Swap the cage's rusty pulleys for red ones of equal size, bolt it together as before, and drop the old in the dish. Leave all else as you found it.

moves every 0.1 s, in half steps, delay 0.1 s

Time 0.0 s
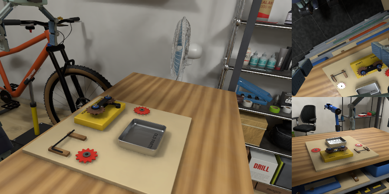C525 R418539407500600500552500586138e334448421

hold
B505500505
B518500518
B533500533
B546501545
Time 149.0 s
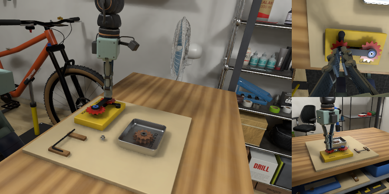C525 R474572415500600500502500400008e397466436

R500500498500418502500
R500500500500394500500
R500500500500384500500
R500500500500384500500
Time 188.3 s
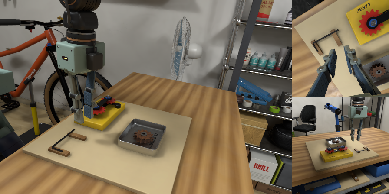C525 R465570370500600500535500594022e394461401

R481514488500404500500
R477514490500402500500
R475512487498404500500
R471514489500402502500
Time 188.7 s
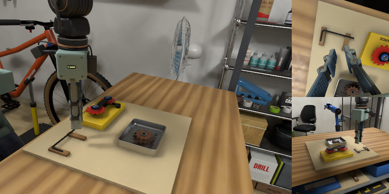C525 R461573368500600500471500596022e392460398

R467514487500404502500
R466514482500406500500
R467510485500418500500
R475508487500440500500
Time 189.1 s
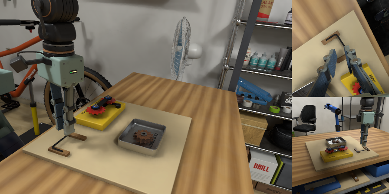C525 R454576364500600500412500548022e386458393

R485506490500464500500
R492502495500486500500
hold
hold
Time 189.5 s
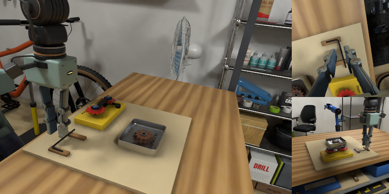C525 R451577363500600500405500532022e384458391

R502500500500500502500
hold
R500500500500500500500
R500510500500500500494
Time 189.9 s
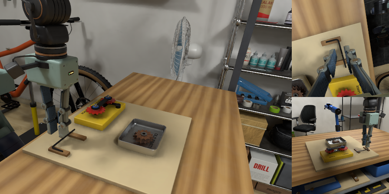C525 R452577363500600500405500532022e385458391

R500526500
R500538500500502500500
R500538500
R500526500
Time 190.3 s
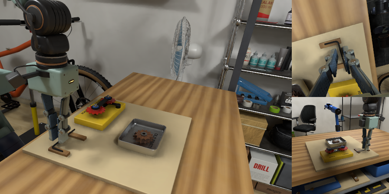C525 R452583363500600500406500533016e387459390

R500512500
R500502500500500500484
hold
hold
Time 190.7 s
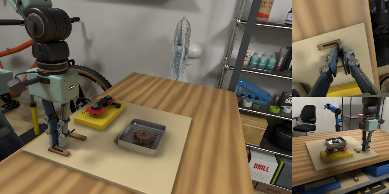C525 R452585363500600500406500533013e389460389

hold
hold
hold
hold
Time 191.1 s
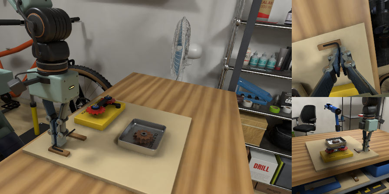C525 R452585363500600500406500533003e389460389

hold
R498492500
R498482502502500504500
R494478503505500513500
